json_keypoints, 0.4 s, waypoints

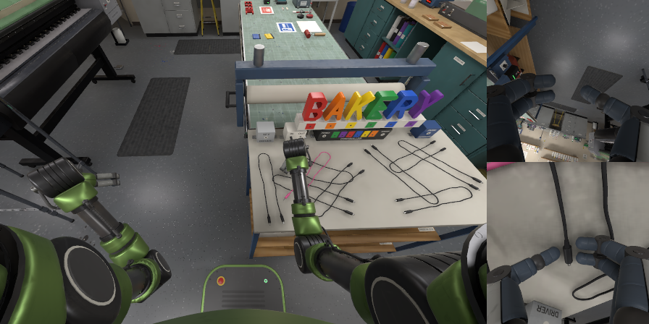R 596 -216 3, 5 7 -100, -78 62 0, 19, tips 0 -19 130, 12 18 130, -12 17 131. L 425 482 164, 48 -11 -87, -11 98 -19, 31, tips 0 25 130, 12 -24 131, -12 -24 131. Base. Head 0 55. Camera 105 1 750, 57 0 -82, 0 -100 0
{"right": {"points": [589.7, -224.4, 122.5, 611.5, -228.4, 2.9, 580.7, -204.0, 3.0], "thumb": [0.0, -18.6, 129.6], "index": [11.5, 18.1, 130.5], "middle": [-11.5, 17.4, 130.9]}, "left": {"points": [367.6, 496.0, 268.5, 422.6, 507.6, 159.4, 428.1, 457.4, 169.0], "thumb": [0.0, 25.0, 129.6], "index": [11.5, -23.6, 130.6], "middle": [-11.5, -23.6, 130.6]}, "base": [0.0, 0.0, 0.000], "head": [-0.001, 0.960]}

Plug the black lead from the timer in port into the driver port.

{"right": {"points": [589.6, -224.2, 119.4, 609.3, -226.2, -0.1, 583.3, -205.6, -0.1], "thumb": [0.0, -13.3, 129.2], "index": [11.5, 13.1, 130.5], "middle": [-11.5, 12.3, 130.9]}, "left": {"points": [367.5, 495.2, 268.7, 422.3, 507.3, 159.6, 428.3, 457.0, 169.2], "thumb": [0.0, 25.2, 129.4], "index": [11.5, -23.6, 130.3], "middle": [-11.5, -23.6, 130.3]}, "base": [0.0, 0.5, 0.000]}
